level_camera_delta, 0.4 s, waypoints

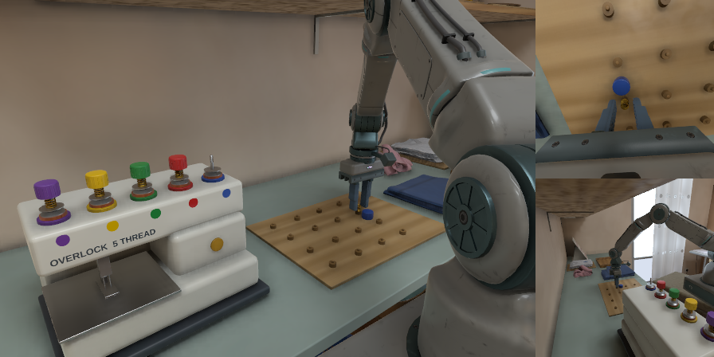R 231 381 860, -1 100 0, -86 -1 -51, 28. Base. Camera 418, -1 34 94, 100 2 0

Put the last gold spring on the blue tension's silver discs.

R500505500500500499500 B500500500
